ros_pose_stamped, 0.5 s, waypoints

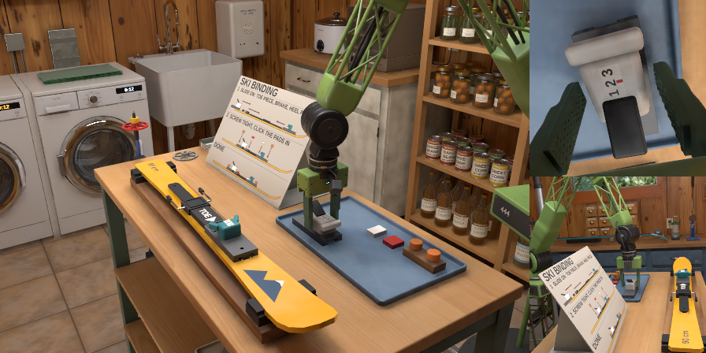R 709 -32 899, 0 0 -100, 96 30 0, 62. Base. Camera 1059 976 1487, -19 -89 -40, -98 22 -2
pose: {position: {x: 0.7095, y: -0.0321, z: 0.8989}, orientation: {x: 0.593, y: 0.805, z: -0.001, w: 0.000}}
gripper: {position: 0.0625}
base: {forward: 0.0000, left: 0.0000, turn_left: 0.000}

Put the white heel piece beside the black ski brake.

pose: {position: {x: 0.7088, y: -0.0318, z: 0.8900}, orientation: {x: 0.593, y: 0.805, z: 0.000, w: 0.001}}
base: {forward: 0.0001, left: -0.0001, turn_left: 0.000}
